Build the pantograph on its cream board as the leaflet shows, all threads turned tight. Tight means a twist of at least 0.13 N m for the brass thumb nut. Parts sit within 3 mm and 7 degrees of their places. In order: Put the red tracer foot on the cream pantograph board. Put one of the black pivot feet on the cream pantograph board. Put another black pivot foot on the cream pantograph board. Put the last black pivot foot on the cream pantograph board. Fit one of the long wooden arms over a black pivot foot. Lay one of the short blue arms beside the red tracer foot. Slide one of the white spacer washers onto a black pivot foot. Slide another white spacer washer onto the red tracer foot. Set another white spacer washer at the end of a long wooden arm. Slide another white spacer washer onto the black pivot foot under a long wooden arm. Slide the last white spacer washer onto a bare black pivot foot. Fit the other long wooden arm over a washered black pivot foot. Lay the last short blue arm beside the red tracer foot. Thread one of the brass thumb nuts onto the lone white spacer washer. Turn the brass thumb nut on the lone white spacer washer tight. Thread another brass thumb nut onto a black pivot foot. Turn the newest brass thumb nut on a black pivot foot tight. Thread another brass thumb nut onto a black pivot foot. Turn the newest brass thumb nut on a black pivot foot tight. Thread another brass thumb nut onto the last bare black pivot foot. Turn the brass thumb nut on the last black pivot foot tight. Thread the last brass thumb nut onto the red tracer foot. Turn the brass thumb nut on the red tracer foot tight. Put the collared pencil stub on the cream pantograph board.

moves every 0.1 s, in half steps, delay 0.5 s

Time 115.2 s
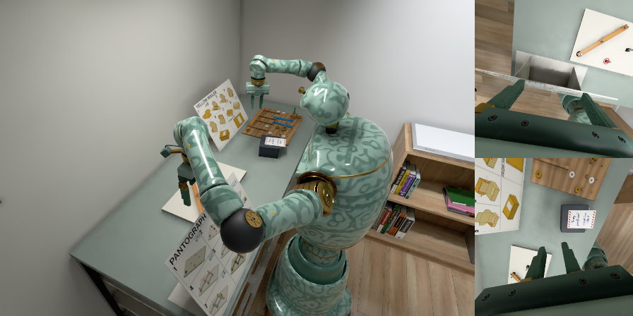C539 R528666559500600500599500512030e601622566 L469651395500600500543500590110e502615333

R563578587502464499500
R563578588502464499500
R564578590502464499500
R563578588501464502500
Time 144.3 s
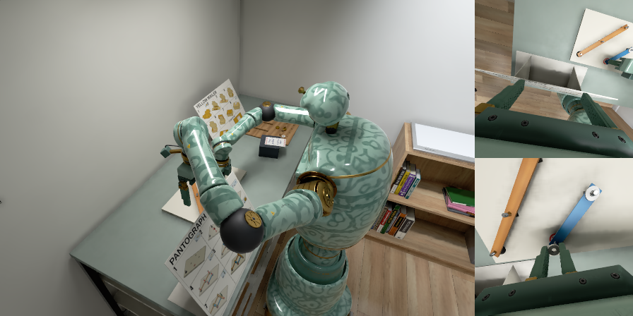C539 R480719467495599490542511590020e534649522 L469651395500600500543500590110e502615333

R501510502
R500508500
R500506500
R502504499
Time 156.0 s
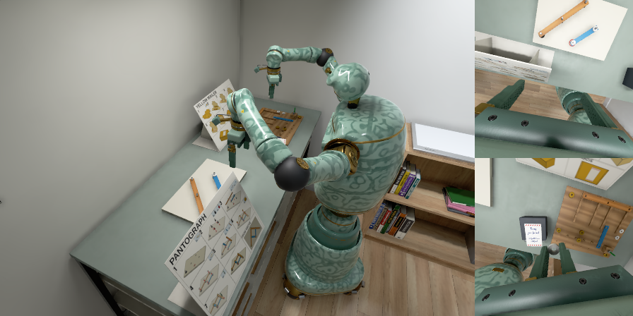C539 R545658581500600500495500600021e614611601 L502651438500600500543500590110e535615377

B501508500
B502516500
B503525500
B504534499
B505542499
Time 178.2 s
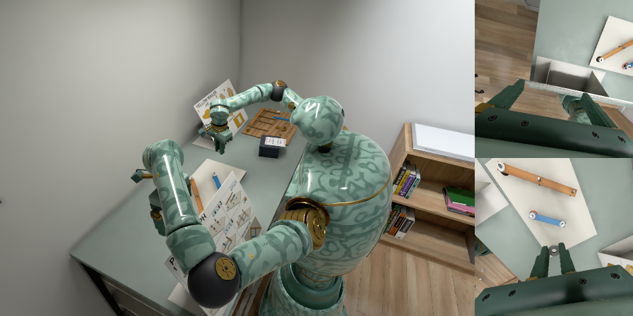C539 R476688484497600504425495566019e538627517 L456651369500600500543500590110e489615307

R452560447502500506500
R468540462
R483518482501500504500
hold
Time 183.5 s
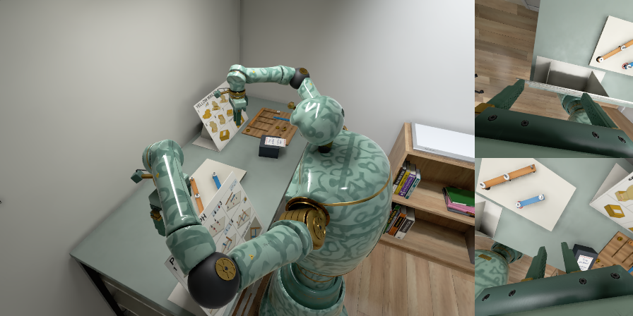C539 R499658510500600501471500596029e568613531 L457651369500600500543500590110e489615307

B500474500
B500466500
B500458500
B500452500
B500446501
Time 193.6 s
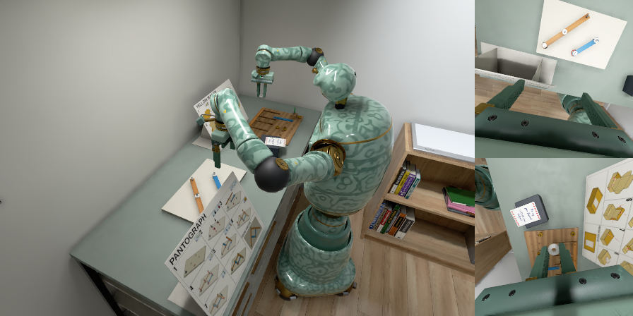C539 R530658575501600501404500529020e599611595 L487651433500600500543500590110e519615371

B501562500
B500563500
B500564500
B500563500
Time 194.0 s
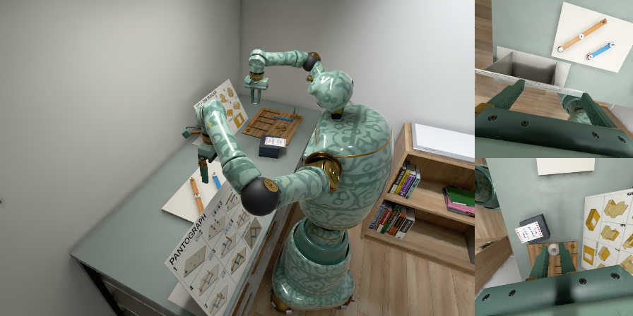C539 R520658555501600501404500529020e589611575 L478651413500600500543500590110e510615351

B501563500
B501562500
B501560500
B500559500
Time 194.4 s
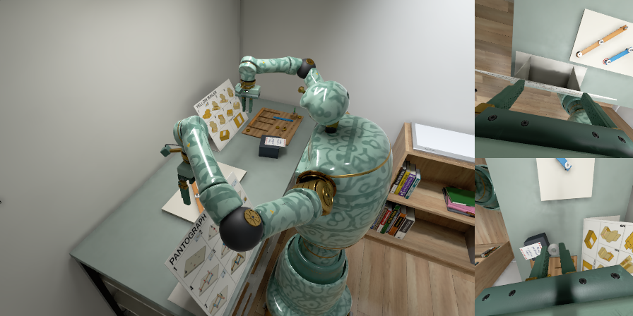C539 R509658531501600501404500529020e578611551 L466651389500600500543500590110e498615328

B500555500
B500552500
B500548500
B500545500
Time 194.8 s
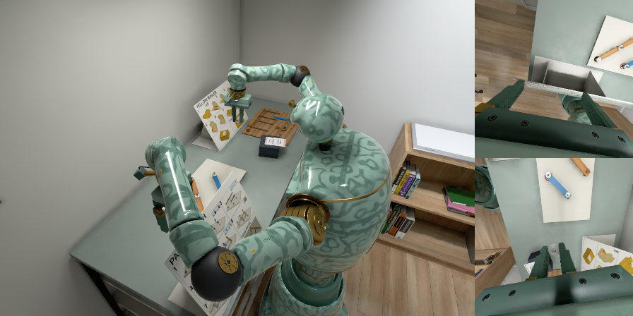C539 R497658507501600501404500529020e566611528 L455651366500600500543500590110e487615304

B501539500
B501534500
B500529500
B500524500
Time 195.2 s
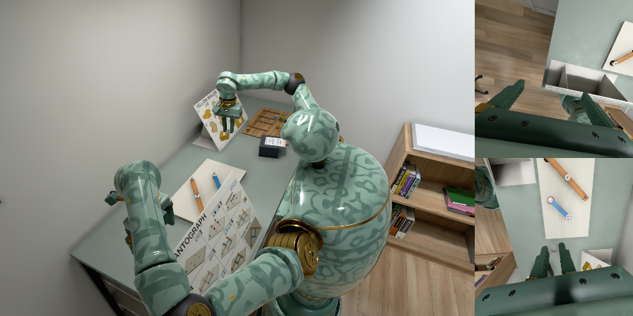C539 R488658487501600501404500529020e557611508 L445651346500600500543500590110e477615284

B500518500
B500511500
B500505500
hold
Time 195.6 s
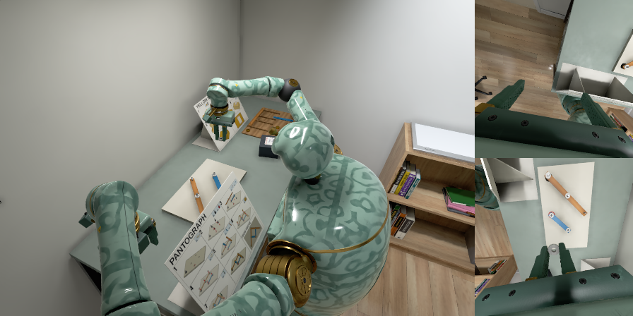C539 R481658474501600501404500529020e550611494 L438651333500600500543500590110e471615271

hold
hold
hold
R492512503
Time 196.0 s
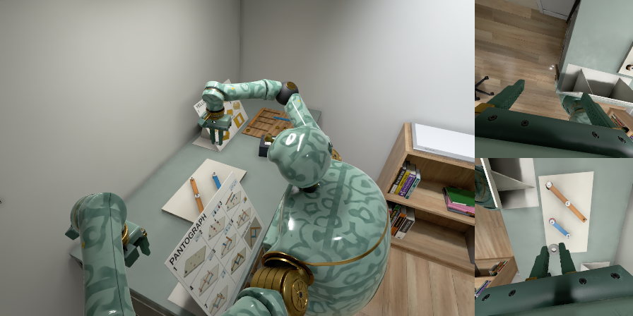C539 R479658469501600501404500529020e548611490 L436651327500600500543500590110e468615266

R484528508501500502500
R469554515501500504500
R455576522502500506500
R445596525502500506500
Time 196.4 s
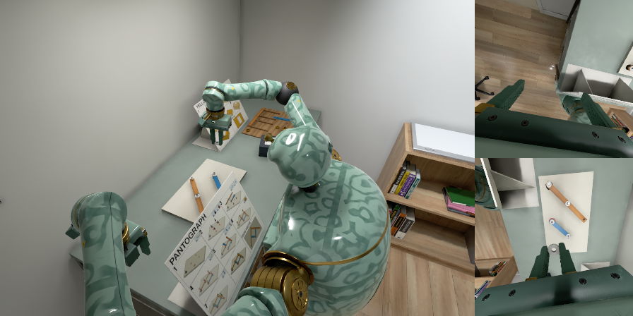C539 R479658469501600501404500529020e548611490 L436651328500600500543500590110e468615266

R439606527502500506500
R439610527503500508500
R439610527503500508500
R439610527503500508500
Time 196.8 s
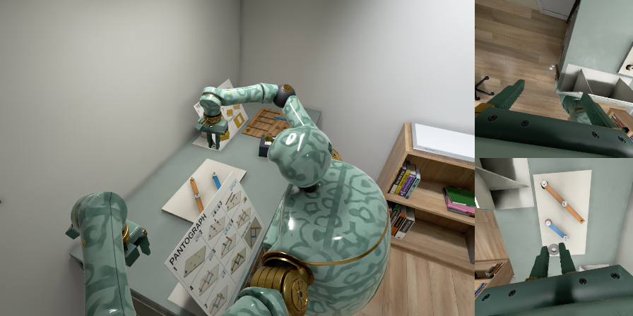C539 R473669472499600501404499529020e543616490 L436651328500600500543500590110e468615266

R439608527503500508500
R441602524503500508500
R446590522503500508500
R461566517
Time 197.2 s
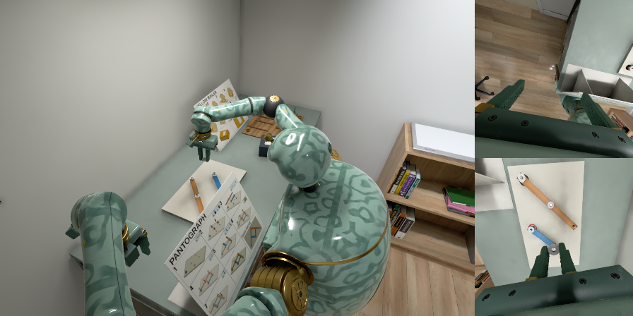C539 R460692478496600502404495528020e534629489 L436651328500600500543500590110e468615266

R475540513501500504500
R487518506
hold
hold
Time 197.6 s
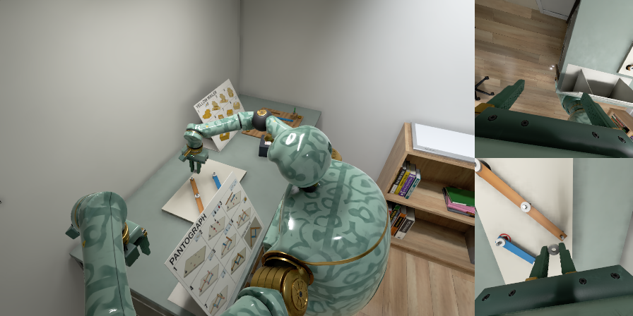C539 R448713483492600504404491528020e524642484 L436651328500600500543500590110e468615266

hold
hold
R500504500499500503500
R501510502
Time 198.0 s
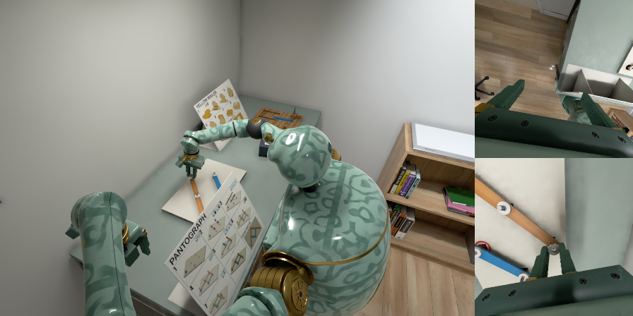C539 R445719484490599504405489528020e521646482 L436651328500600500543500590110e468615266

R501514502
R500512500
R502510499
R504510499
R504510499
R502508499
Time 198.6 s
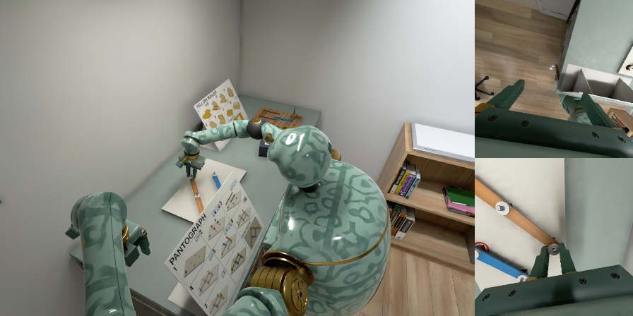C539 R445720485489599504405489528020e521647482 L436651328500600500543500590110e468615266

R502506499
R502504499
hold
hold
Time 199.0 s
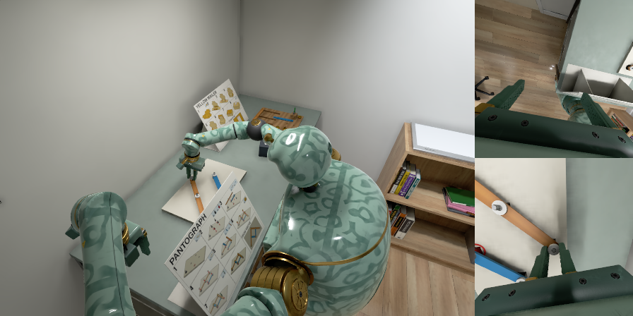C539 R445723484489599504405488528020e521649482 L436651328500600500543500590110e468615266

hold
hold
R501504502496500489500
R498510501493500479510
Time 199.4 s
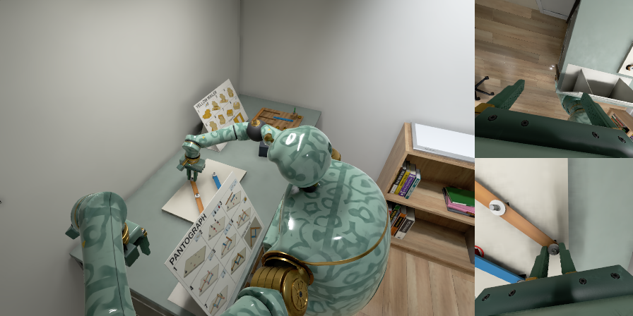C539 R445724484489599504405489528020e521649482 L436651328500600500543500590110e468615266

R497508497494500483500
hold
hold
R503498501
R503484501
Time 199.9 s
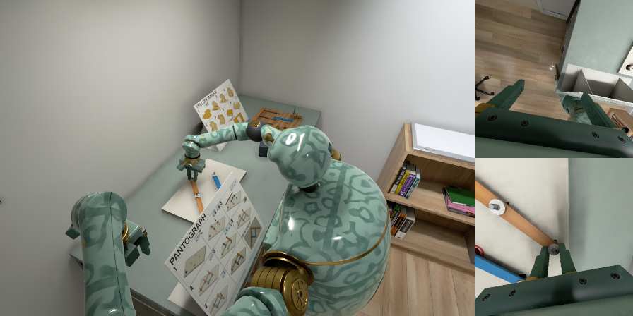C539 R445725485494600502404494528020e517651477 L436651328500600500543500590110e468615266

R504464499
R515430493
R528402489500502500500
R546388480500506500500
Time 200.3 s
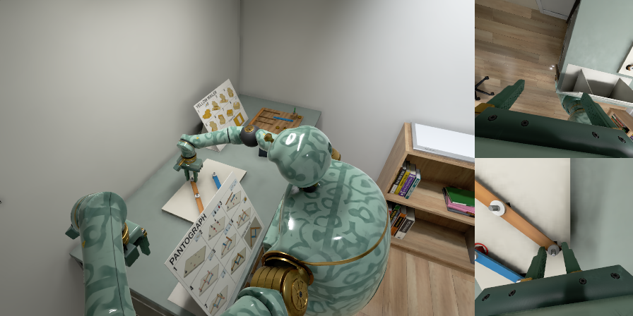C539 R445725484500600500404500528030e515651475 L436651328500600500543500590110e468615266

R563384473500506500500
R569382468499506498500
R573382467499508498500
R573384467499508498500
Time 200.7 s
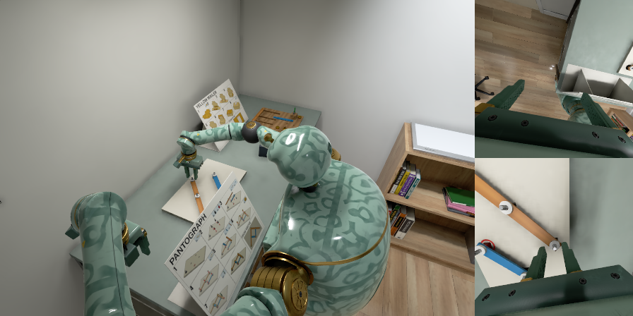C539 R447715484499600501404499529030e519642480 L436651328500600500543500590110e468615266

R573384467497506499500
R569386468497506499500
R566392469499506498500
R549418477499506498500
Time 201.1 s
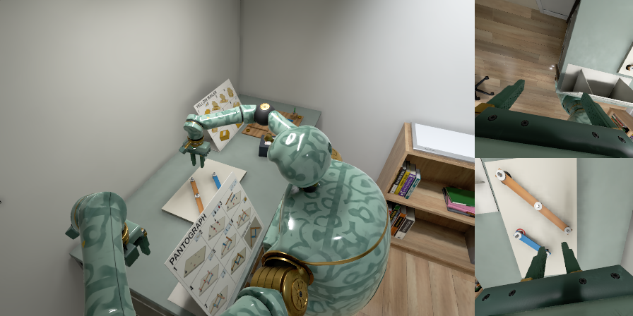C539 R459691478499600501406499533030e533627488 L436651328500600500543500590110e468615266

R533448485
R515474493
R505490496
hold
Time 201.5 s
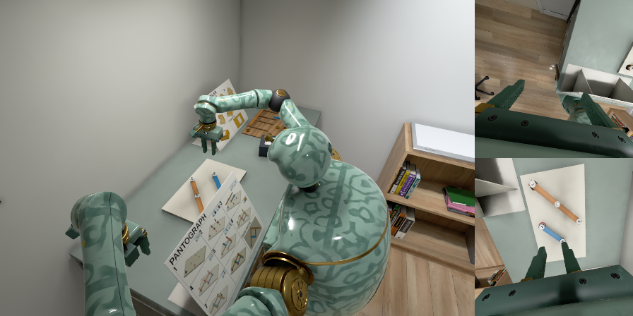C539 R473668472499600501407499538030e545615490 L436651328500600500543500590110e468615266

hold
hold
B500497500
B500491500
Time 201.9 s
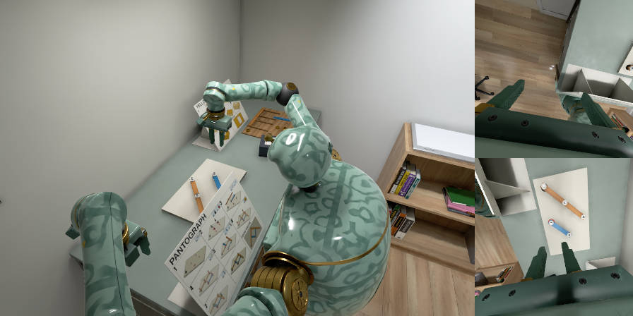C539 R479658469499600500408499539030e548612490 L436651328500600500543500590110e468615266

B500485500
B500479500
B500472500
B500466500
B500461500
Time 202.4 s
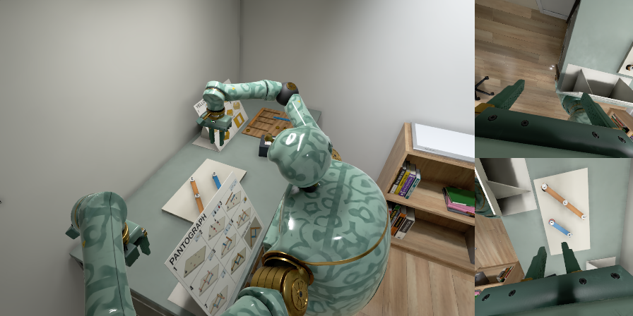C539 R479658469500600500408500539030e549612491 L436651328500600500543500590110e469615267

B500456500
B499451500
B499447500
B500443500
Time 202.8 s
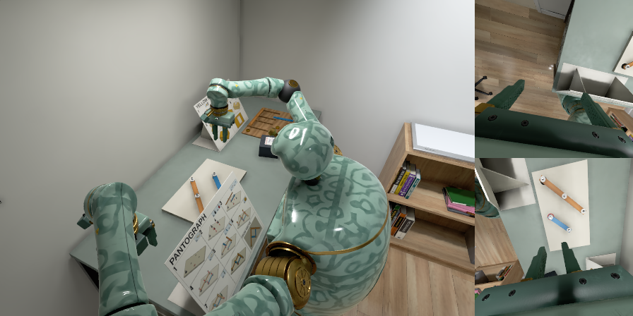C539 R483658478500600500408500539030e553612501 L441651337500600500543500590110e474615277

B500441500
B500437500
B500435500
B500435500
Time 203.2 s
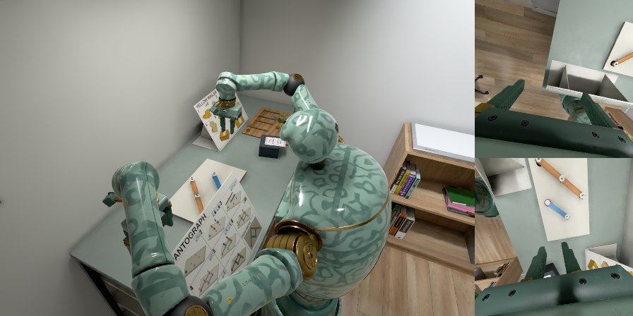C539 R491658496500600500408500539030e562612519 L449651354500600500543500590110e483615295

B499434500
B499433500
B499434500
B500435499
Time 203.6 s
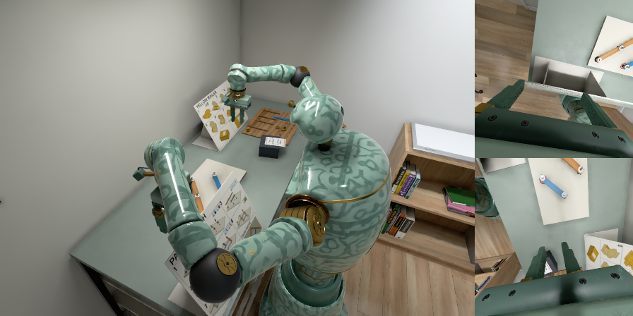C539 R502658519500600500408500539030e573612543 L460651377500600500543500590110e494615319

B500437499
B500439500
B499443500
B500445500
